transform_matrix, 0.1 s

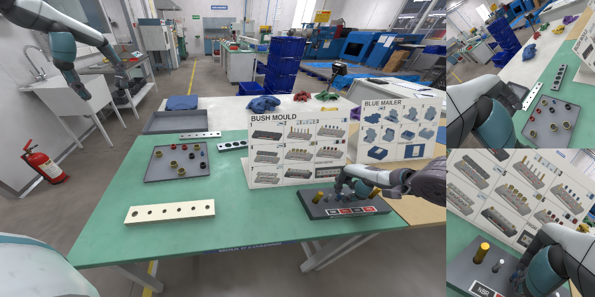R 681 -214 914, 1 2 -100, 87 50 1, 3, tips 22 40 153, 24 73 155, 9 55 79. L 448 488 1254, 0 -1 -100, -100 0 0, 75, tips 22 -10 153, 30 -106 155, 6 -105 154. Base. Head 26 39. Camera 221 37 1374, 70 33 -64, 43 -90 0
right matrix: -0.500 0.866 0.006 0.681 0.866 0.500 0.016 -0.214 0.011 0.013 -1.000 0.914; gripper: 0.003; thumb: 0.022 0.040 0.153; index: 0.024 0.073 0.155; middle: 0.009 0.055 0.079
left matrix: 0.001 -1.000 0.003 0.448 -1.000 -0.001 -0.006 0.488 0.006 -0.003 -1.000 1.254; gripper: 0.075; thumb: 0.022 -0.010 0.153; index: 0.030 -0.106 0.155; middle: 0.006 -0.105 0.154
base: 0.000 0.000 0.000
head: 0.447 0.689

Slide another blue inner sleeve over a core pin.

right matrix: -0.501 0.866 0.008 0.681 0.865 0.501 0.016 -0.214 0.010 0.015 -1.000 0.903; gripper: 0.000; thumb: 0.023 0.051 0.150; index: 0.026 0.062 0.152
